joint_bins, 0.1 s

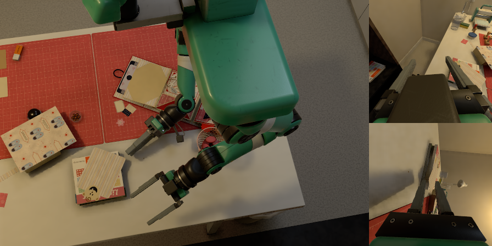R joints -74 -12 69 80 46 31, 249 49 44, 86 44 -27, 24 12 96, 24. L joints 17 -46 137 -1 -28 10, 247 277 195, 85 27 -45, 36 -92 14, 80. Torso joints 313. Base. Camera 248 565 1554, -12 -35 -93, -97 23 4

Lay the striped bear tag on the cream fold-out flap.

134 132 123 122 124 132 76 128 128 128 128 128 128 255 128 128 128 128
